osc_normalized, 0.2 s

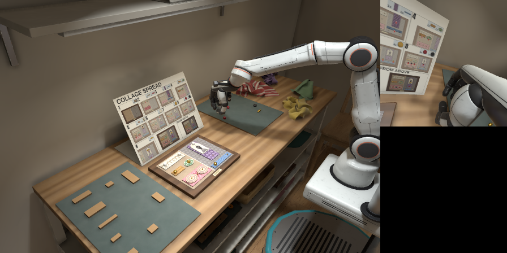R 690 126 102, 2 7 -100, 88 -48 -1, 4, tips 24 48 154, 26 86 156, 9 61 105, -14 57 94, -31 56 84. Base. Camera 9 1129 790, 54 -64 -54, -75 -66 3

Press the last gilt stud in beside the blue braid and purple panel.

[0.172, -0.229, 0.026, 0.015, -0.005, -0.164, 0.93, 0.000, 0.000, 0.000, 0.000, 0.000, 0.000, 0.000, 0.000, 0.000, 0.000, 0.000, 0.000, 0.000, 0.000, 0.000, 0.000, 0.000, 0.000]
